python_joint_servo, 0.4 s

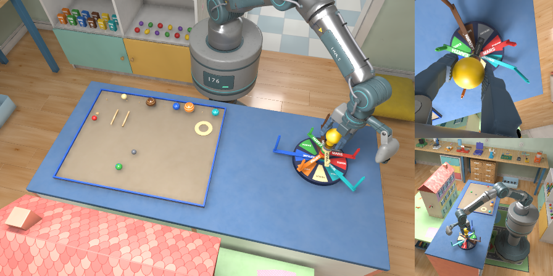R joints -44 49 65 1 66 84, 528 482 158, -1 1 -100, 65 76 0, 51. Torso joints 120. Base. Camera 1154 190 1009, -54 -14 -83, -22 97 -1
arm.servo_j([-0.763, 0.861, 1.126, 0.016, 1.155, 1.464])
arm.gripper.move(0.051)
torso.move(0.120)
base.move(0.000, 0.000, 0.000)

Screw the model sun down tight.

arm.servo_j([-0.731, 0.847, 1.158, 0.005, 1.153, 2.404])
arm.gripper.move(0.046)
